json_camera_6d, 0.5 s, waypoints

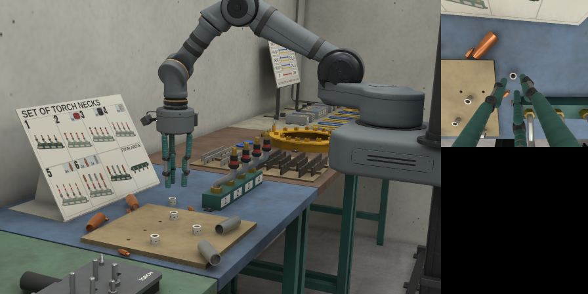R -123 92 1577, -2 98 21, -33 -21 92, 36. Base. Camera 475, 3 -98 -21
{"arm": {"position": [-0.123, 0.092, 1.577], "rotation": [-0.945, 0.046, -0.323, -0.326, -0.207, 0.923], "gripper": 0.036}, "base": [0.000, 0.000, 0.000]}

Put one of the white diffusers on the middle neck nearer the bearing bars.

{"arm": {"position": [-0.131, 0.140, 1.586], "rotation": [-0.954, 0.030, -0.299, -0.299, -0.212, 0.931], "gripper": 0.036}, "base": [0.000, 0.000, 0.000]}
